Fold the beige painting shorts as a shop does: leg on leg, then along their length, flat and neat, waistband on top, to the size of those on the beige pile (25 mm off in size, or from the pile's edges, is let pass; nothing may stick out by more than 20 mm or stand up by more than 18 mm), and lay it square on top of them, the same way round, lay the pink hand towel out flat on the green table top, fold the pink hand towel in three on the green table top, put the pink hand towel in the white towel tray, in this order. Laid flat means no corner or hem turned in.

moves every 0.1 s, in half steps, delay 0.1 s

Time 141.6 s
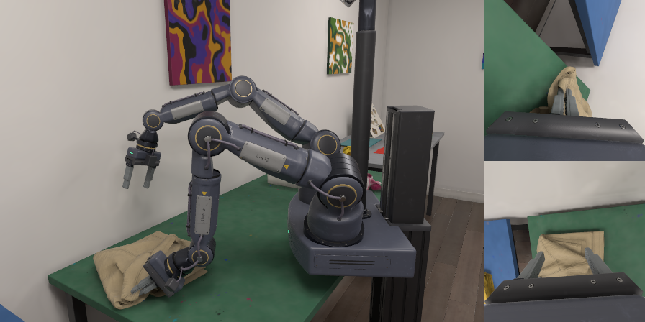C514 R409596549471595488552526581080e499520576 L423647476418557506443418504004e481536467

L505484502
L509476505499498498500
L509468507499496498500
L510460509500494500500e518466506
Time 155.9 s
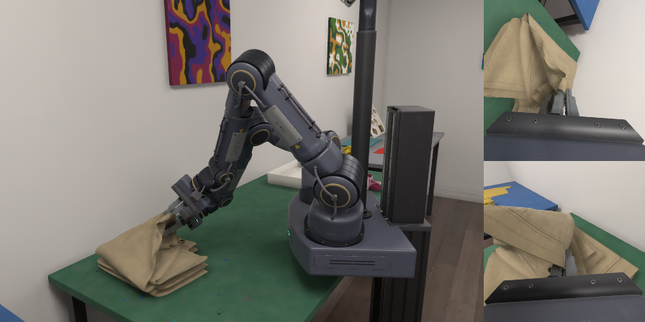C514 R430631535418545464459500591004e507541521 L441607515425565514436424511003e505503469

R490498537500482500500 L507506536500490500500
R486498534502482499500 L506510534500490500500e485516537
R486500534502484499500 L505512533500490500500e478522531
R484500533500484500500 L505516533501490502500e480524535
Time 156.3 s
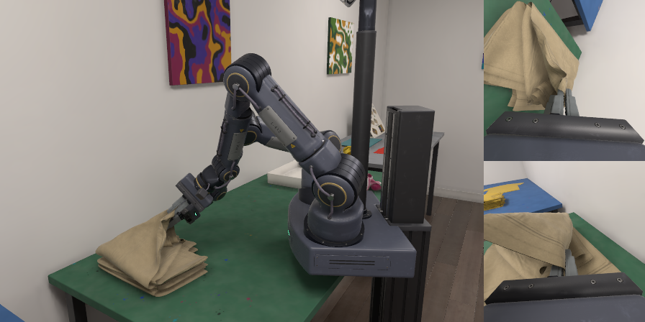C514 R428631543424546453448500585004e499543530 L442609523424565507436424506003e503506479

R484502533500482500500 L503518533501488502500e483526542
R484504533500482500500 L503520532500488500500
R484504533502482499500 L503522532500488500500
R482504529501484497500 L502522530500490500500
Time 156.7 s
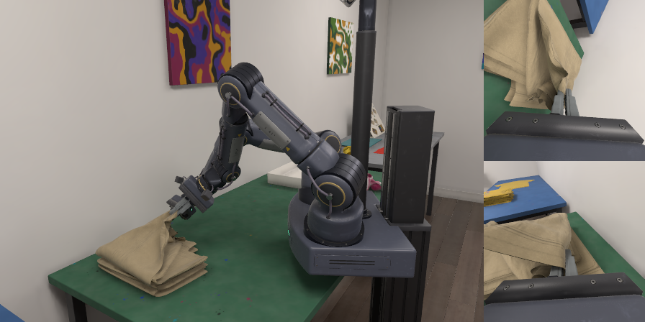C514 R424632550431546444437500578004e493547539 L442613530424565501435424501003e499511487

R481504528499484498500 L501522528500490500500e480534528
R482506525500484500500 L500522526500488500500e479536527
R482506525500482500500 L499524524500488500500e482536529
R482506523500482500500 L499522524500488500500e483536527
